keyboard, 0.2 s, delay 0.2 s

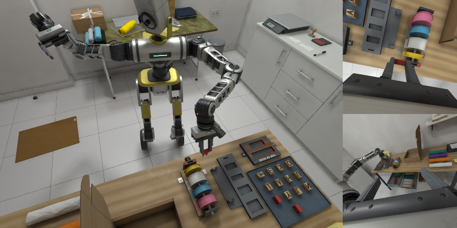R -466 426 744, 67 29 -69, -74 13 -66, 110. L 160 701 410, 12 94 -32, -94 0 -34, 29. Base. Camera 854, 1 75 66, 100 -1 0

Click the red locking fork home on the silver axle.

L> a19 f11 s3 x28
